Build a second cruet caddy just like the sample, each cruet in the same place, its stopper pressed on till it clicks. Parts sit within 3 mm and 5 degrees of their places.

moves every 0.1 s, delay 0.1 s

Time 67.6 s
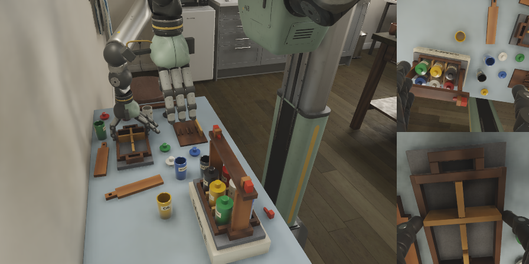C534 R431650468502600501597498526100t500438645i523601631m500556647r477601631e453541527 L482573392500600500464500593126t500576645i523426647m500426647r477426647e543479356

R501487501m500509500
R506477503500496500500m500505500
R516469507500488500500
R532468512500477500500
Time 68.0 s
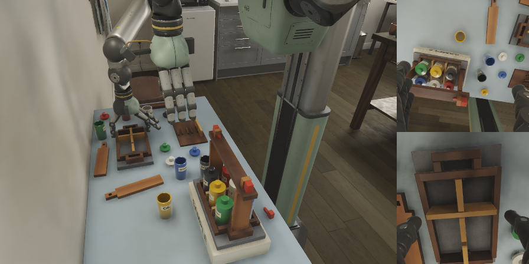C534 R433643469501600501595498531111t500435645i523602629m500564647r477603629e452535531 L481573392501600500464500593126t500576645i523426647m500426647r477426647e543479356

R547475517500467500500e497477524
R557485521500460500500e498481519
R560492523500455499500
R561496522500453499500
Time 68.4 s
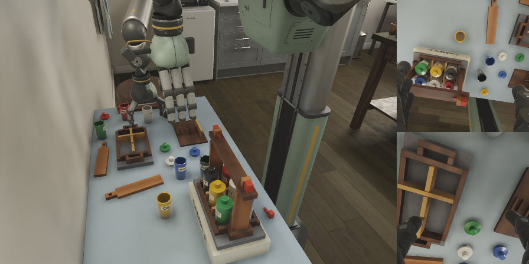C534 R456634477500600501560499580111t500435645i523602629m500564647r477603629e451527540 L482573392501600500464500593126t500576645i523426647m500426647r477426647e543479356

R561498521500454499500
R560501522501456499500
R562502522501457500500
R555503520500465500500e501504485
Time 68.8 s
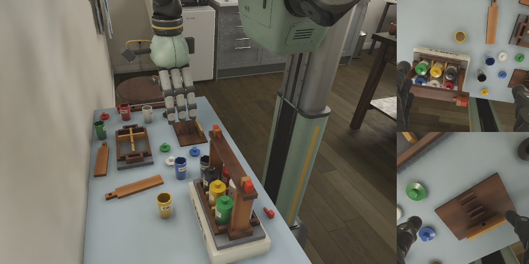C534 R479634485499600502505498600111t500435645i523602629m500564647r477603629e451527539 L482573392501600500464500593126t500576645i523426647m500426647r477426647e543479356

R544504516500476499500
R528507510501487499500
R513511505
R503510502500499500500
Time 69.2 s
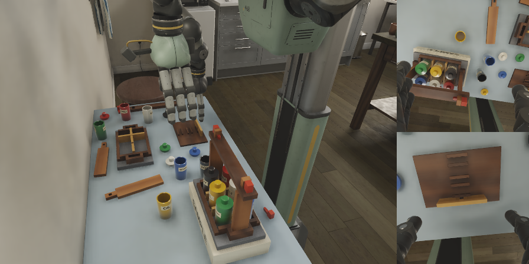C534 R495637491499600502473498596111t500435645i523602629m500564647r477603629e451530534 L482573392500600500464500593126t500576645i523426647m500426647r477426647e543479356

R500505501
hold
hold
R501499501500500500500
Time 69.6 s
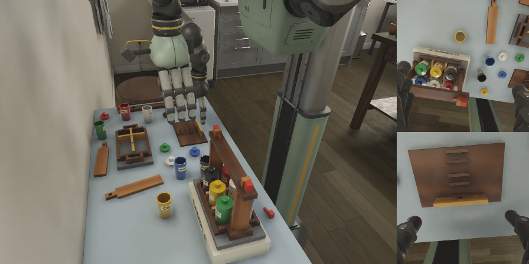C534 R495639491499600502473498596111t500435645i523602629m500564647r477603629e451532534 L482573392501600500464500593126t500576645i523426647m500426647r477426647e543479356

R501506500
R501518500
R501525500
R501525500
